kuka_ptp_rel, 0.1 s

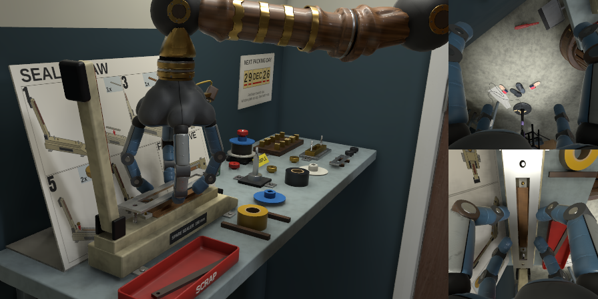R joints -20 10 -7 85 1 -95 -95, 566 -6 91, 0 0 -100, -53 85 0, 65, tips 0 -43 178, 40 1 178, 1 41 178, -43 0 178. L joints -31 51 80 91 -50 -98 37, 679 409 284, 0 0 -100, 0 -100 0, 195, tips 0 110 179, 110 0 179, 0 -110 179, -110 0 179. Torso joints 698. Base. Camera 270 694 365, 28 -92 -26, -95 -30 5

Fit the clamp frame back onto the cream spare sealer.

R: PTP_REL {A1 -0.01, A2 0.03, A3 -0.03, A4 -0.65, A5 0.01, A6 0.62, A7 0.03}
R: GRIP(49.5)
